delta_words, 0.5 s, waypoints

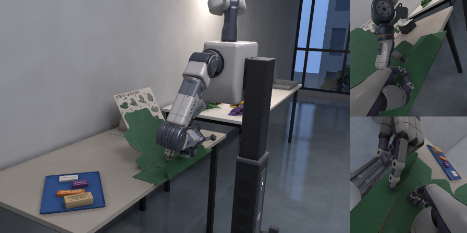R 25 712 1753, -1 100 0, -52 -1 -85, 75, tips 15 2 124, 21 92 125, 4 91 125, -13 93 122, -27 93 108. L 94 683 1642, 2 99 17, 35 15 -92, 0, tips 33 -78 95, 28 -116 119, 5 -41 64, -10 -38 59, -22 -37 54. Base. Camera 1509, 1 26 97, 100 -3 0

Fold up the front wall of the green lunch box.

R right 2 down 10 away 3 tipright 1 close 1t497503500i500500500m500505501r500501500l500501499 L right 54 down 6 near 51 tipaway 11 ccw 8 tipright 16t500500500i500503502m500500501r500500500l500500500
